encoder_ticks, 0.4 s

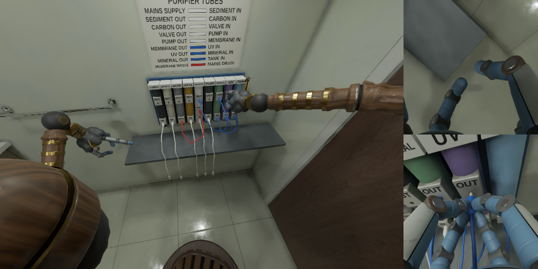R joints 29 108 -112 101 27 -31 -116, 889 44 1154, 77 46 -45, -9 -61 -78, 9, tips 0 -13 178, 16 0 178, 0 15 179, -13 0 178. L joints 99 44 -56 111 61 -112 6, 469 671 979, 33 -13 -94, -91 -32 -27, 24, tips 0 22 179, 146 0 158, 0 -22 179, -146 0 157. Torso joints 338. Base. Head 15 44. Camera 114 24 1586, 69 19 -70, 26 -97 0
2381,3278,778,3201,2360,1694,727,9,0,-13,178,16,0,178,0,15,179,-13,0,178,3178,2548,1413,3315,2747,775,2118,24,0,22,179,146,0,158,0,-22,179,-146,0,157,338,0,0,2048,2219,2548

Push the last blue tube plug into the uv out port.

2367,3278,772,3177,2368,1704,722,0,0,6,166,-12,0,160,0,-15,158,13,0,160,3177,2548,1413,3313,2747,776,2117,24,0,22,179,145,0,158,0,-23,179,-145,0,158,338,0,0,2048,2218,2548
